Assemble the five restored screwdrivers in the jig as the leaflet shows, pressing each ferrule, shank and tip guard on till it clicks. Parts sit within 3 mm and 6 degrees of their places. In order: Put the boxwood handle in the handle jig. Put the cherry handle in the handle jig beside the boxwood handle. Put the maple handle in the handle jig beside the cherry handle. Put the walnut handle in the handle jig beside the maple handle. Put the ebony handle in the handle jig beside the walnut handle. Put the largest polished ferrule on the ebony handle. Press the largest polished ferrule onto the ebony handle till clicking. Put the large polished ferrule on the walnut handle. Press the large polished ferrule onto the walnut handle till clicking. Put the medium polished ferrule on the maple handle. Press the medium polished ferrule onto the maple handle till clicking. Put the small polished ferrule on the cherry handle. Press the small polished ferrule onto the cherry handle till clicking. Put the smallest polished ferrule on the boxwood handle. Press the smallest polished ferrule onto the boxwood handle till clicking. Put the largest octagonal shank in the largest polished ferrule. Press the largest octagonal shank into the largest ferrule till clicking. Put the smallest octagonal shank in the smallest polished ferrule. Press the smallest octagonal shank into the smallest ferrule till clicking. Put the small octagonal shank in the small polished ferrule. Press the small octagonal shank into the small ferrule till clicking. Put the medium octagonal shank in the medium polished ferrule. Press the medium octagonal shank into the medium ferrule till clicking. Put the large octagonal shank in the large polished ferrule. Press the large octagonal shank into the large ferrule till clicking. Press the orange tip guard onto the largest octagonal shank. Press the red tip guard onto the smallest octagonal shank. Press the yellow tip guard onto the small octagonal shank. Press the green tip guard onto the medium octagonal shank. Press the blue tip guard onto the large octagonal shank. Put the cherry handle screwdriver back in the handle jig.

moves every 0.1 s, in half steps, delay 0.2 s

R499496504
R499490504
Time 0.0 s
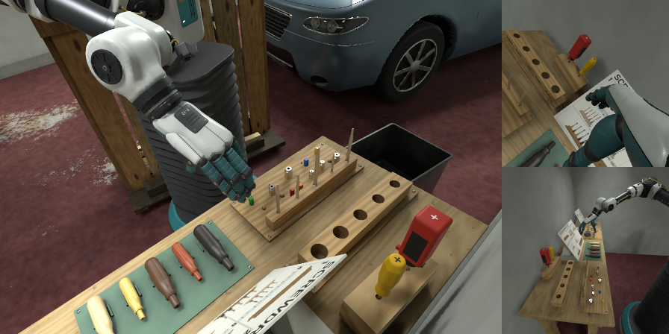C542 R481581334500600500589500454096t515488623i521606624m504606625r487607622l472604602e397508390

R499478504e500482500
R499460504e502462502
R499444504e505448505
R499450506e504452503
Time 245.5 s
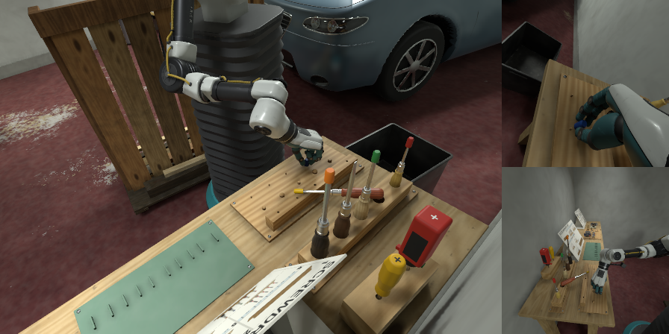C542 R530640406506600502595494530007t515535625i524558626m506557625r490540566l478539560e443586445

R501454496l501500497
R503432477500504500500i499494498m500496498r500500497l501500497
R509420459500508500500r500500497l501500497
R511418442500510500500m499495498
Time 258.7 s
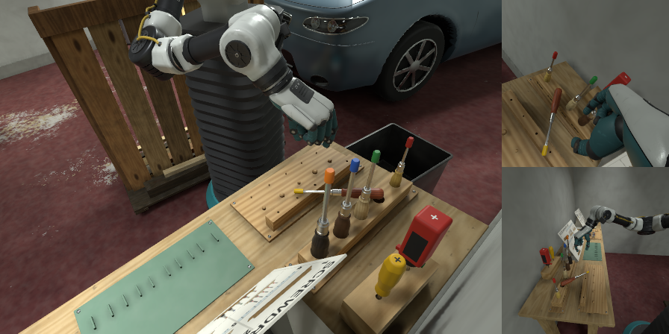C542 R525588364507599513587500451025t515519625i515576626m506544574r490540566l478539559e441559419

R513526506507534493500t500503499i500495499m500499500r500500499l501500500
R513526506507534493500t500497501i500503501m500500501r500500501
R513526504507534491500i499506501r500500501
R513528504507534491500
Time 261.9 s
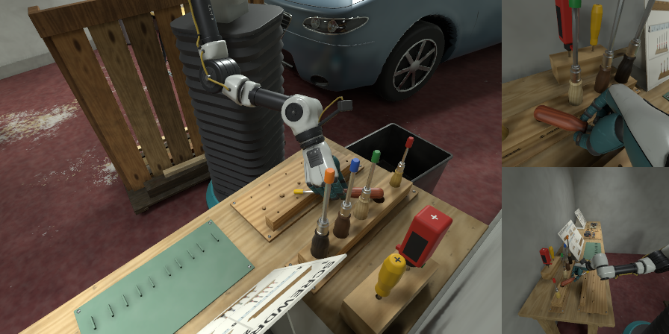C542 R547632366553585491483500402007t515529625i515560626m506544574r490540566l479539559e470591453

Ri501491497m500500497r500500497l501500497
R500492502i502490497m500500497r500500497
R500480502m500500497r500500497l501501498
R500466502m500500497r500500497l500500498
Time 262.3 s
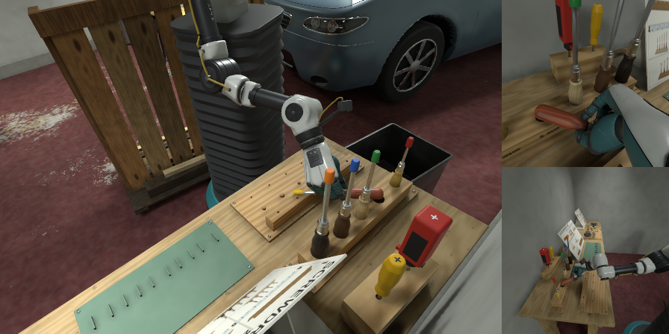C542 R547632366552585491483500402005t515533624i515561625m506544571r490540562l479539556e470591453

R500460502t501511497i501490497m500500497l500500498
R498464502t502511497m500500497r500501497l500500498
R501476504t502512496i502489496m500500497l500501498
R501488504t502513496i502487496m500500497
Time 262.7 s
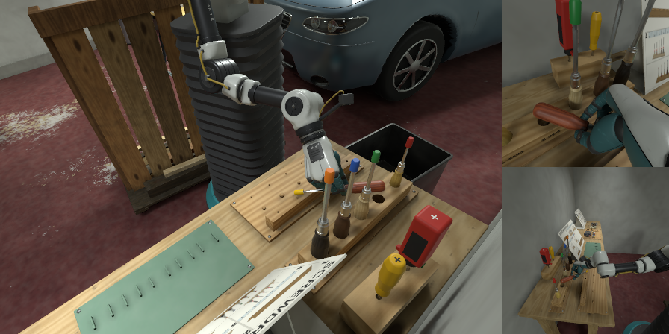C542 R547627366552585491483500402005t515532624i516561625m506544567r490540559l479540553e469591453

Rt502515495i502485495r499501499l500501499
Rm500501498l500501499
Rr500501499
R500484502500496502500t502515495r500502499
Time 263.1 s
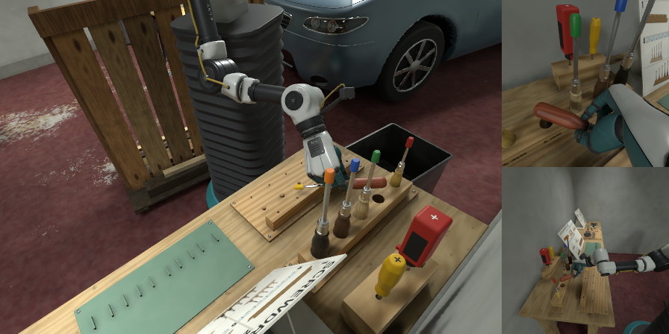C542 R547624366552585491483500402004t515533624i516560625m506544564r490541557l479541551e469591452

R503464504501492508500
R505450505502484512500
R505452507500478516500
R505458507501476520500
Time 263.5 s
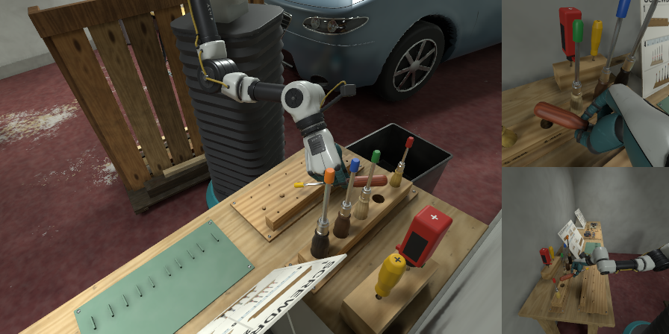C542 R547621366551586493485500401005t515533624i515560625m506545562r490543556l478542551e469590451

R509462507501476520500
R509466507499474520500
R509470509499474520500
R509470509499474520500
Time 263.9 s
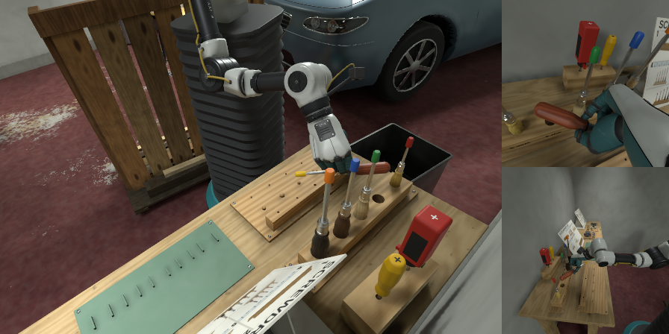C542 R548613367540592501502500400005t515533624i515560625m506545562r490543556l478542551e472588447

R509472509497474521500
R509474509495474521500
R509476509494474519500
R509476509494474519500
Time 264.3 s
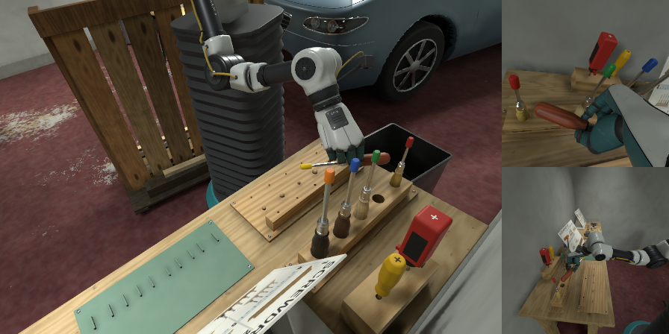C542 R550608368525597505521500402005t515533624i515560625m506545562r490543556l478542551e477585444

R510478511492476519500
R511478509492476517500
R511480509490474517500
R509482509490474517500
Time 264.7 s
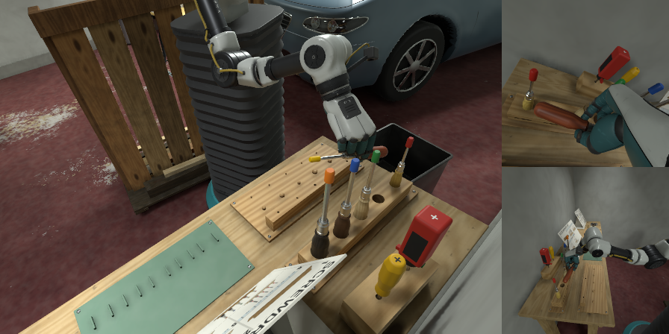C542 R551604370510599504539500408005t515533624i515560625m506545562r490543556l478542551e482582444

R509484509490474517500
R509484509488474516500
R509486509488476516500
R511486507488476514500
